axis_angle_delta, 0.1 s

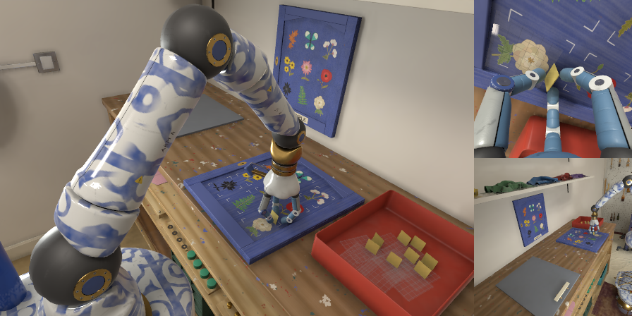R 515 74 35, 1 1 -100, 99 -10 1, 24, tips 0 -20 147, 17 10 147, -18 10 147. Base. Camera 59 -345 593, 51 68 -53, 81 -59 3

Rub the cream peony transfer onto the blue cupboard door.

position: 0.2 0.0 0.0; gripper: 2.5; thumb: 0.0 0.0 0.0; index: 0.0 0.0 0.0; middle: 0.0 0.0 0.0
base: 0.0 0.0 0.0
